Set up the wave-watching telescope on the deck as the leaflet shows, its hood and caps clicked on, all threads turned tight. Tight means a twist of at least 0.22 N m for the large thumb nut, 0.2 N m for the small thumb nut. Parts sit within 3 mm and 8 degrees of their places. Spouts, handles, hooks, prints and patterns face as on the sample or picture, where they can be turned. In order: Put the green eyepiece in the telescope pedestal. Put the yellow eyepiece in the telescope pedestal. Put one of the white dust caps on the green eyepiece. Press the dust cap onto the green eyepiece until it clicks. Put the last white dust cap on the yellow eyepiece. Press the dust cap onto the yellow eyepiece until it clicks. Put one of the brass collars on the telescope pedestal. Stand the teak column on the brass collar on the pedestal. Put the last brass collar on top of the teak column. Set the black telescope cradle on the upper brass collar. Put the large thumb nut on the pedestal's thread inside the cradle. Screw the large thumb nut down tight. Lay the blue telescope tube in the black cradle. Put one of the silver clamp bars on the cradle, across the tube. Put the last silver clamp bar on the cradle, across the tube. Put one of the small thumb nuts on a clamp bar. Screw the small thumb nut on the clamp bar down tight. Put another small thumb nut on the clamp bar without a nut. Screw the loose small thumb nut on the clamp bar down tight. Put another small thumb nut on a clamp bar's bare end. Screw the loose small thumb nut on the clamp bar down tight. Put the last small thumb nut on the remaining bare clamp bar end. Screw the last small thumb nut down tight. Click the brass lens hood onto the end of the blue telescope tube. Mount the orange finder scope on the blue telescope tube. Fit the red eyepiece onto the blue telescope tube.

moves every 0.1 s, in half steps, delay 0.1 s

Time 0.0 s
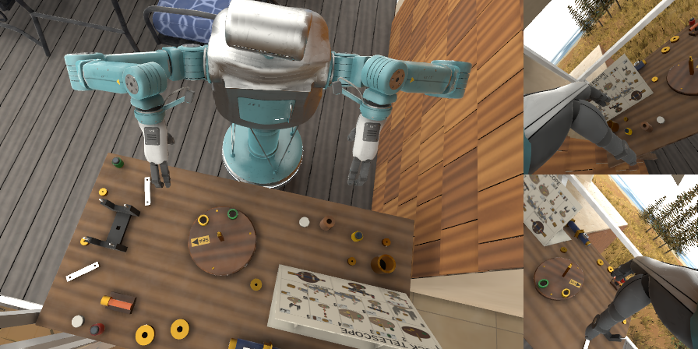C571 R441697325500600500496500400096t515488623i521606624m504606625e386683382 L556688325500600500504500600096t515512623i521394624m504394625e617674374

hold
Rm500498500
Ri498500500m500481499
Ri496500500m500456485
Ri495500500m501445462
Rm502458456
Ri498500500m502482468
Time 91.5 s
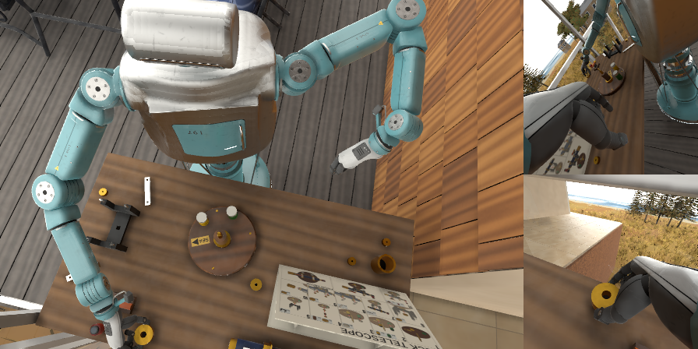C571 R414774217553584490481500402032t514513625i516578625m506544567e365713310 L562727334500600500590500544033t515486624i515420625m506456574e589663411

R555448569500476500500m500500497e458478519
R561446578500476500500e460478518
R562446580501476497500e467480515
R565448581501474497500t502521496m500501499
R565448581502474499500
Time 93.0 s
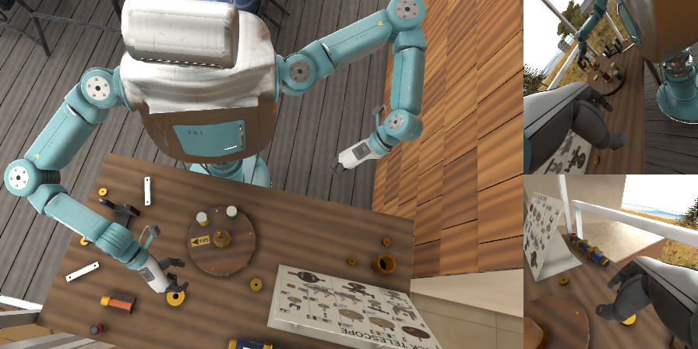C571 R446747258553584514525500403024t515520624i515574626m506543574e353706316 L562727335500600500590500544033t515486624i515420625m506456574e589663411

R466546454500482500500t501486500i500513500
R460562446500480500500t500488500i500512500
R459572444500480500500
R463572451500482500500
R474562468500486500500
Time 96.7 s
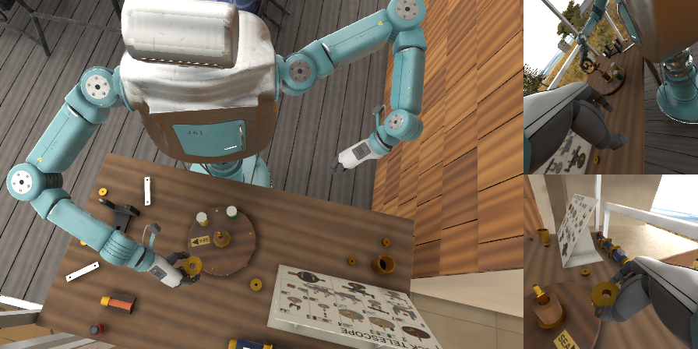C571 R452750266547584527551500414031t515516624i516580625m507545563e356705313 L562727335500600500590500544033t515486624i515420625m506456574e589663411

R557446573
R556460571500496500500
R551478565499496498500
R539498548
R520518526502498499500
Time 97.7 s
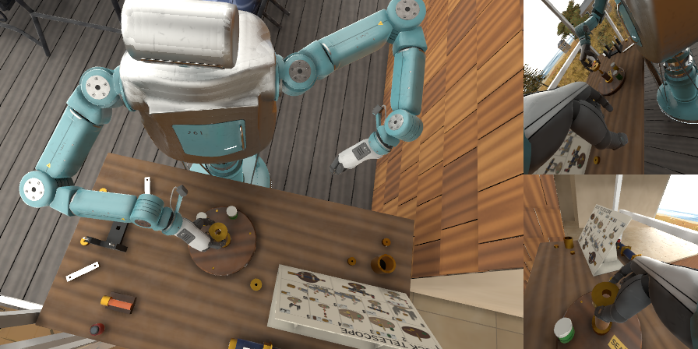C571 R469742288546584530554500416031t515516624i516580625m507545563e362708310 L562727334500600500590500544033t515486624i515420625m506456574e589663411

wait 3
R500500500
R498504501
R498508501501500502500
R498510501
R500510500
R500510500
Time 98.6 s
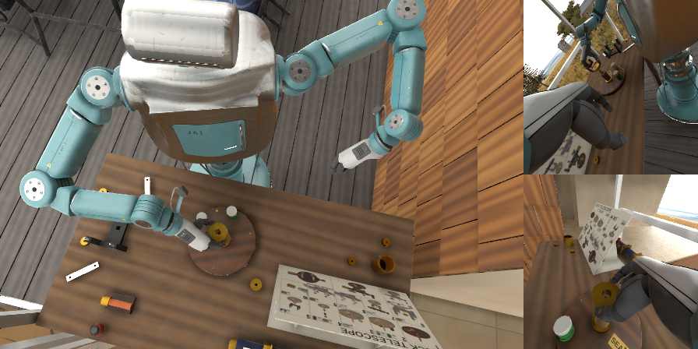C571 R469743288545584530554501416031t515516624i516580625m507545563e362709310 L562727335500600500590500544033t515486624i515420625m506456574e589663411

R500510500
R500510500t503520496m500501500
R500510500
R500510500
R500510500
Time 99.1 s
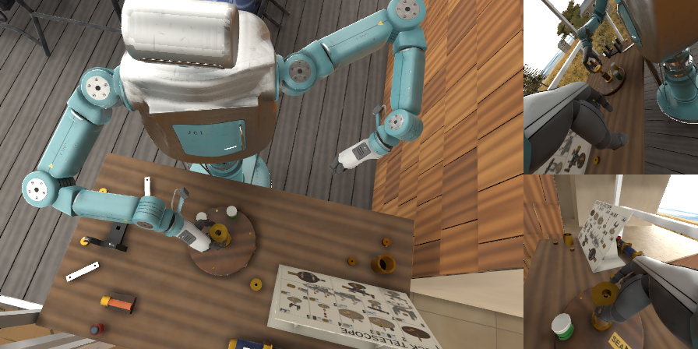C571 R469746288545584530554501416031t516516624i516580625m507545563e362710311 L562727335500600500590500544033t515486624i515420625m506456574e589663411

R500510500e497498499
R498510501
R498510501
R500510500
R500510500
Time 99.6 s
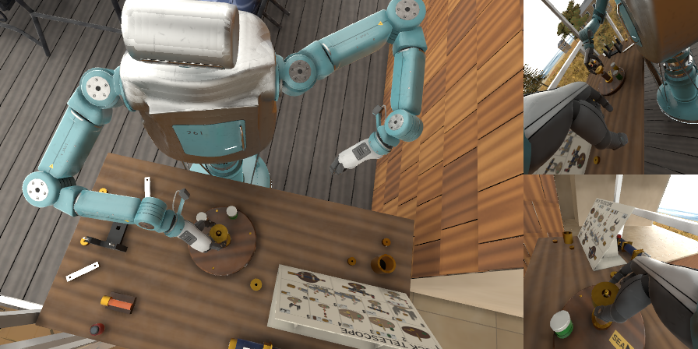C571 R469749288545584530554501416031t516516624i515580625m507545563e362711311 L562727334500600500590500544033t515486624i515420625m506456574e589663411

R500510500
R500510500
R500510500
R500510500
R500510500
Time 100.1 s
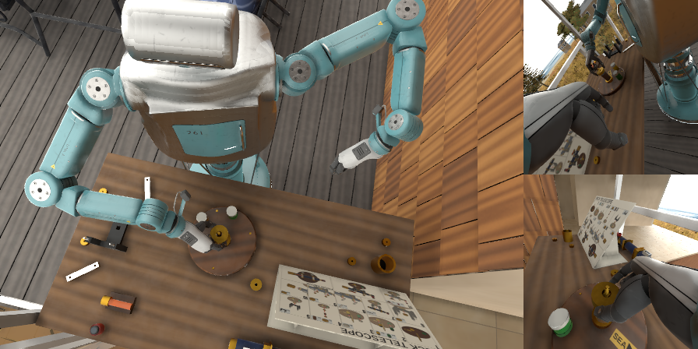C571 R469752288545584530554501416031t516516624i515580625m506545563e362712312 L562727335500600500590500544033t515486624i515420625m506456574e589663411

R500510500
R498510501
R498510501
hold
R500504500
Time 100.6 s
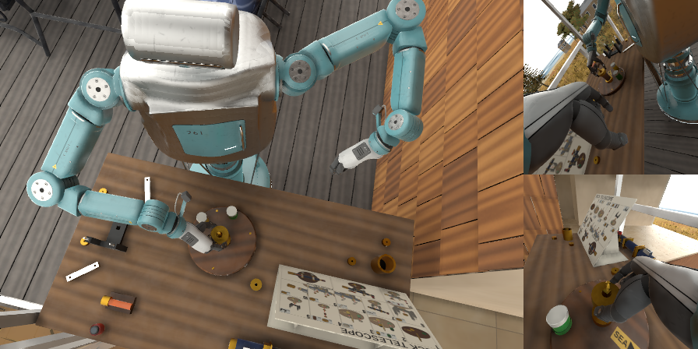C571 R469755288546584530554501416031t516516624i515580625m506545563e362714312 L562727334500600500590500544033t515486624i515420625m506456574e589663411

hold
R500498500
hold
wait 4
R500500500t501516497i501483497
R500502500t500506499i500494499
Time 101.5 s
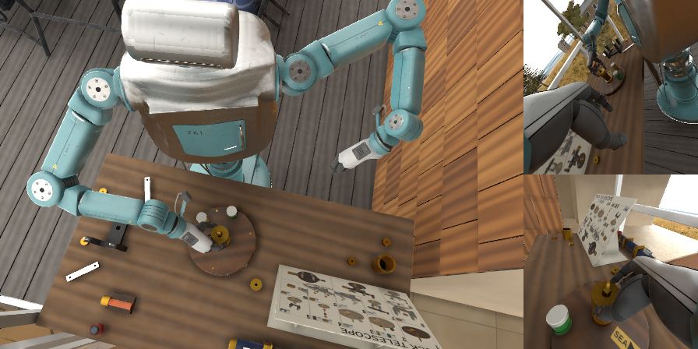C571 R469755288546584530554501416032t516516624i515580625m507545563e362714312 L562727335500600500590500544033t515486624i515420625m506456574e589663411

Rt500499500i500501500
Rt500499500
R500500500t500499500i500502500
R500496500t500498500i500502500
R500486500t500494500i500505500m500500501
R500476500t499491500i500508500m500499505
R500474500i500505500m500498507
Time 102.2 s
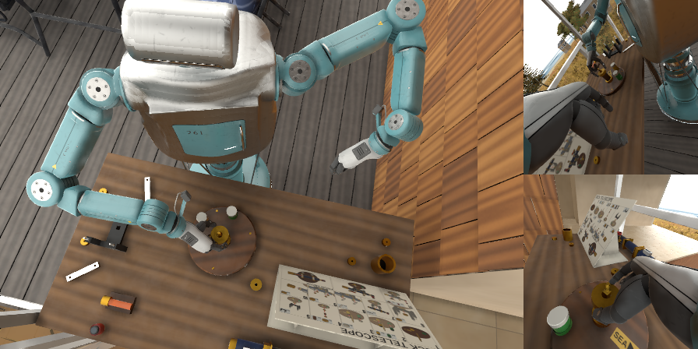C571 R469754288545584530554501416039t516511624i515585625m506545563e362713312 L562727335500600500590500544033t515486624i515420625m506456574e589663411

R500478500t499496500i500502500m500498508
Rm500500506
R500496500m500500504
Rm500500503
hold
hold
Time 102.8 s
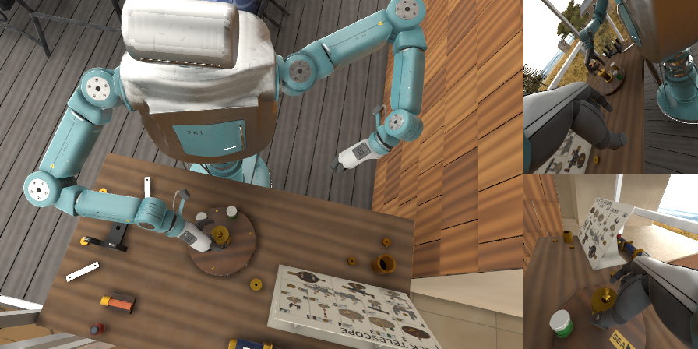C571 R469750288545584530554501416046t515505624i515589625m506543574e362712311 L562727335500600500590500544033t515486624i515420625m506456574e589663411

Ri500501500
Rt500496501i502505501m499501512
Rt500490500i505511500m498513533
Rt500486499i506511500m499542547
Rt500487498i506511499m501555538
Rm502544518
Ri502503499m502528502
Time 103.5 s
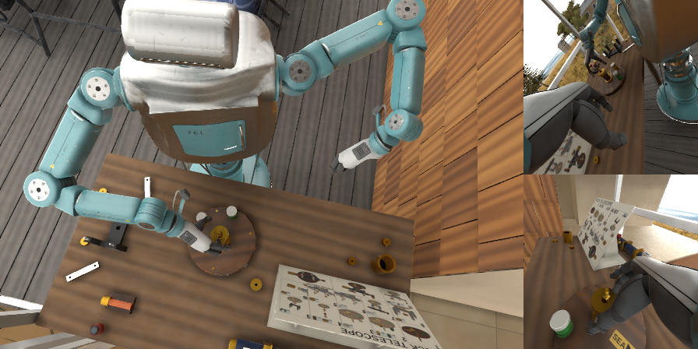C571 R469750288545584530554501416084t515491624i521602625m505578623e362712311 L562727335500600500590500544033t515486624i515420625m506456574e589663411

hold
Rm500507499
R500498500t500504501i501497500m500496500
hold
Rt500504501i501500500m499500500
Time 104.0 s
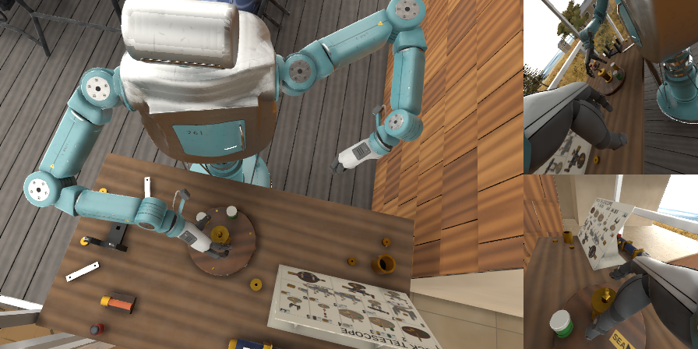C571 R469750288545584530554501416096t515489623i523602626m507605625e362712311 L562727335500600500590500544033t515486624i515420625m506456574e589663411

R500498500t500508501i500502499m500499500
Rt500501501i500505499
Rt500504501
Rt500497500i500506498
R497500499500498500500t500502500i500502499m500498500
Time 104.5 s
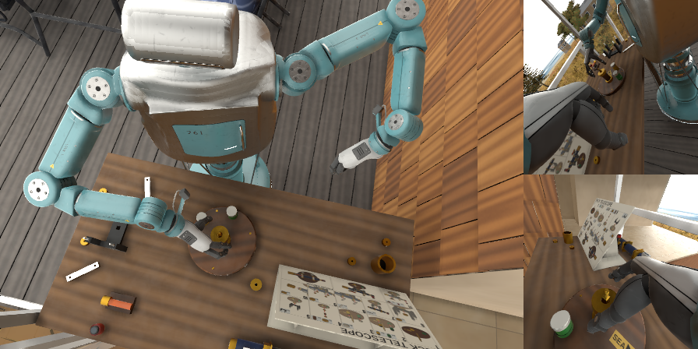C571 R469750288545584530554501416090t515495625i524598627m506601625e362711311 L562727335500600500590500544033t515486624i515420625m506456574e589663411

R487496501497492503500t500507499i500496499m500492500
R473490503493486510500t500510499i500493499m500488500
R444482508491478513500t500509500m500489500
R417480511489474514500t500504500i500493499m500495500
R400480512487474515500t500502500i500496500m500498500
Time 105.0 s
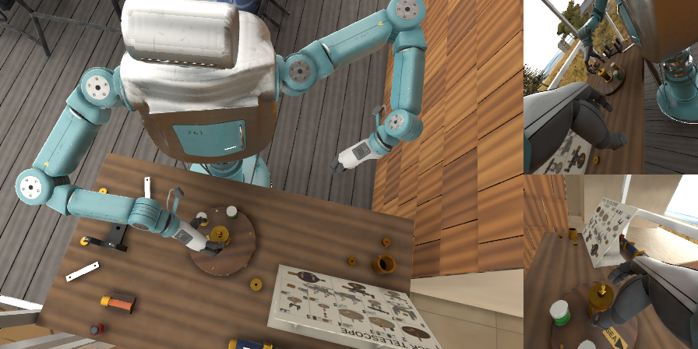C571 R463748289538587530562501421072t515504624i523592626m506590625e358706312 L562727334500600500590500544033t515486624i515420625m506456574e589663411

R396486514487474515500i501500500
R396494514487472515500t500506500i500499500m500496500
R396502514486472513500t499500500i500498500m500499500
R396508514485472511500t500506500i500496500m500497500
R396514514485474511500t500498500i500499500m500501500
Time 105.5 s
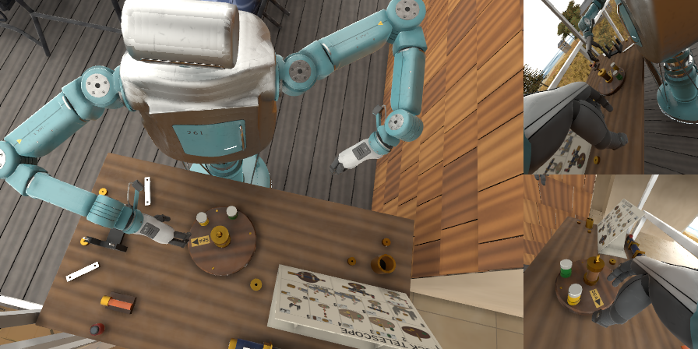C571 R436745292520594526578500438064t515509625i524588625m506586625e341694325 L562727335500600500590500544033t515486624i515420625m506456574e589663411

R397522515483474512500t500498500
R399530515483472512500
R401538514483472510500
R403542513483472510500
R409544512482472508500
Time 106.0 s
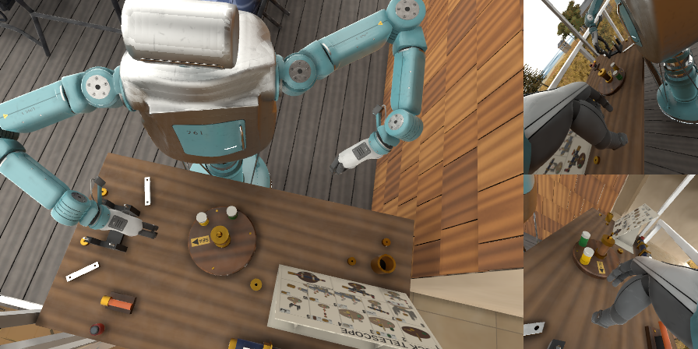C571 R411751295508598516590500456065t515507625i524587625m506587625e331686342 L562727335500600500590500544033t515486624i515420625m506456574e589663411

R422542511481472506500
R447530509485476505500
R472516506489482505500
R490506502493490503500
hold
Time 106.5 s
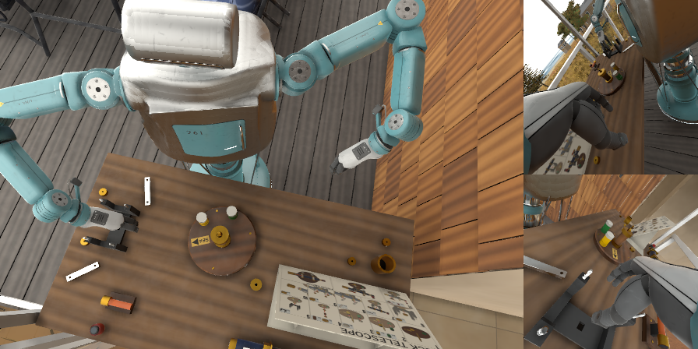C571 R392760297501600502597500477065t515507625i524587625m506587625e329682351 L562727335500600500590500544033t515486624i515420625m506456574e589663411

hold
L500498500
R502490499e500492500 L500490500e500488500
R500472500e499478503 L501474502e501470502
R500456500e501466506 L501458502e502458504
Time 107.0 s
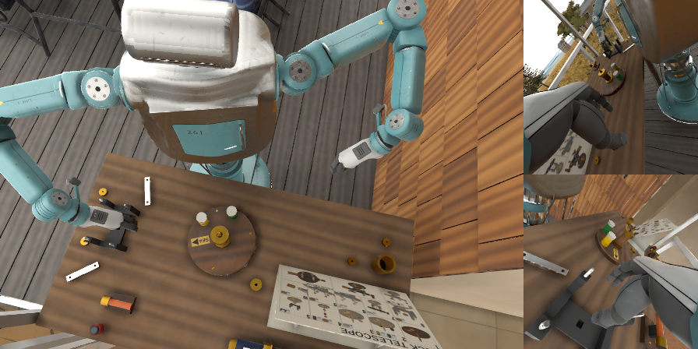C571 R392759297500600500598500479065t515507625i524587625m506587625e329682351 L562725334500600500590500544033t515486624i515420625m506456574e589663411

R499450503e499462507 L501450502e502456504
R500454500e501464506 L500454500e503460501
R500460500e500468504 L499462498500500500500e504464500
R500466500e502472504 L499466498e504466500
R500466500e502472504 L500466500e504464500
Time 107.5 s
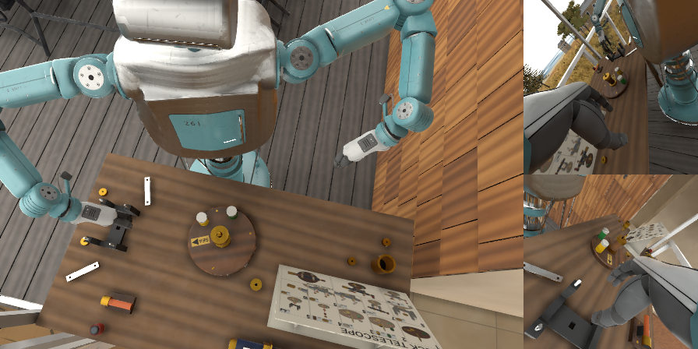C571 R391747297500600500598500479065t515507625i524587625m506587625e329673352 L562714335500600500590500544033t515486624i515420625m506456574e589652412

R500464500e502470504 L500462500e504458498
R500470500e501472502 L500468500e505458496
R500484500 L499484498e504470494
hold
hold
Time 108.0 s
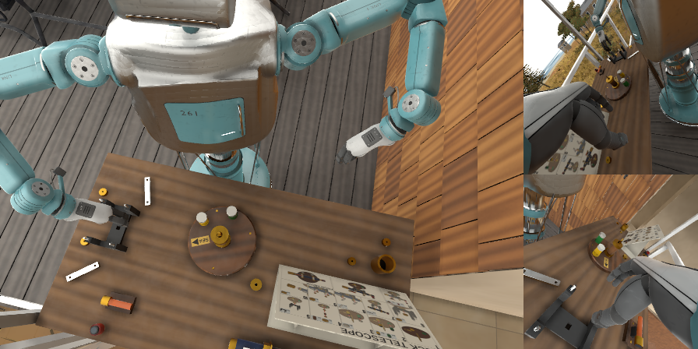C571 R391741297500600500598500479065t515507625i524587625m506587625e329666353 L562707335500600500590500544033t515486624i515420625m506456574e591643411

hold
hold
hold
R491516500
R480536500
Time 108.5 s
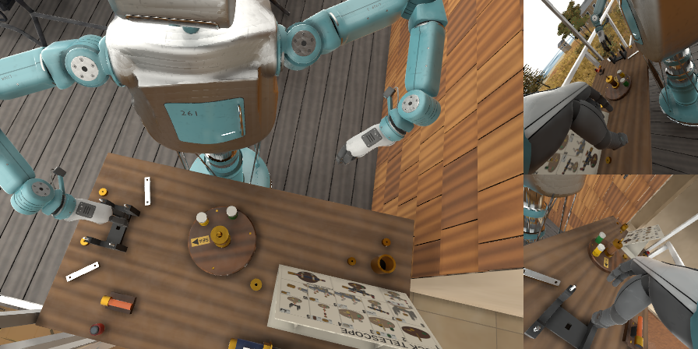C571 R391741297500600500598500479065t515507625i524587625m506587625e329666353 L562707334500600500590500544033t515486624i515420625m506456574e591642411

R470560501
R464574503
R466582502500502500500
R470578502
R481562502
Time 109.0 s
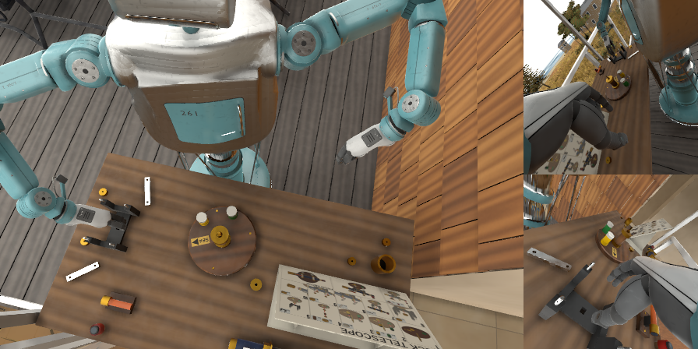C571 R384758298500600500598500479065t515507625i524587625m506587625e330671352 L562707334500600500590500544033t515486624i515420625m506456574e591642411

R489544500
R497522499
R500508500
hold
hold
hold
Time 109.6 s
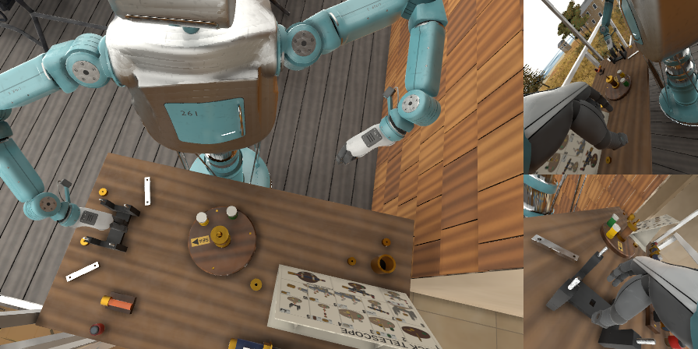C571 R382766298500600500598500478065t515507625i524587625m506587625e331676351 L562707334500600500590500544033t515486624i515420625m506456574e591642411

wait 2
R500516500
R500536500
R500548500
R500550500t500502500i500497500m500497500
R500546500500498500500t500508500i500492500m500492500
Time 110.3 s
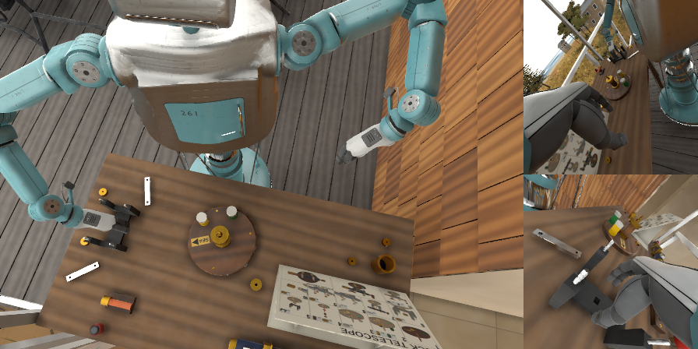C571 R382772298500600500598500478065t515507625i524587625m506587625e333681350 L562707334500600500590500544033t515486624i515420625m506456574e591642411

R500538500t500511500i500488500m500488500
R500522500t500511500i500488500m500488500
Rt500510500i500488500m500489500
Rt500499500i500499500m500499500
Rt501509498i500497499m500496498
